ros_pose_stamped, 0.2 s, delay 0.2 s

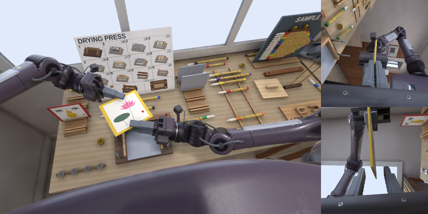R 337 29 999, 27 95 14, 8 12 -99, 35. L 450 58 1011, -46 -88 -15, -8 -12 99, 2. Base. Head -12 59. Camera 122 -13 1457, 50 -10 -86, -20 -98 0
right_pose: {position: {x: 0.3366, y: 0.0288, z: 0.9989}, orientation: {x: -0.651, y: 0.075, z: -0.121, w: 0.746}}
right_gripper: {position: 0.0353}
left_pose: {position: {x: 0.4500, y: 0.0584, z: 1.0108}, orientation: {x: 0.734, y: -0.187, z: -0.152, w: 0.635}}
left_gripper: {position: 0.0015}
base: {forward: 0.0000, left: 0.0000, turn_left: 0.000}
head: {pan: -0.202, tilt: 1.030}

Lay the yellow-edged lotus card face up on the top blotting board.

right_pose: {position: {x: 0.3365, y: 0.0289, z: 0.9990}, orientation: {x: -0.650, y: 0.076, z: -0.121, w: 0.746}}
right_gripper: {position: 0.0003}
left_pose: {position: {x: 0.4500, y: 0.0583, z: 1.0109}, orientation: {x: 0.734, y: -0.187, z: -0.152, w: 0.635}}
left_gripper: {position: 0.0000}
head: {pan: -0.199, tilt: 1.027}
